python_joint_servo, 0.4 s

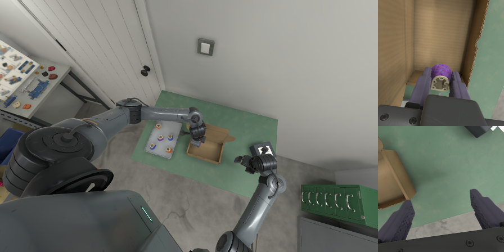R joints 16 -6 -5 76 -51 -89 -142, 497 -95 185, 4 8 -100, 33 -94 -7, 94. L joints 31 34 -59 85 -67 -41 52, 408 183 128, 4 -8 -100, -90 -43 0, 33. Torso joints 697. Base. Camera 199 43 985, 26 29 -92, 73 -68 0
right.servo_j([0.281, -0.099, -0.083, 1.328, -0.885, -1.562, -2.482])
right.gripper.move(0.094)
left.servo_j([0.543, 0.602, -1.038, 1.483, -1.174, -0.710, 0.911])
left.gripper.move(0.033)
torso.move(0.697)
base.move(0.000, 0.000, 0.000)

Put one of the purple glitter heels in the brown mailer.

right.servo_j([0.281, -0.100, -0.082, 1.328, -0.886, -1.562, -2.483])
left.servo_j([0.648, 0.331, -1.068, 1.185, -1.131, -0.761, 0.909])
left.gripper.move(0.025)
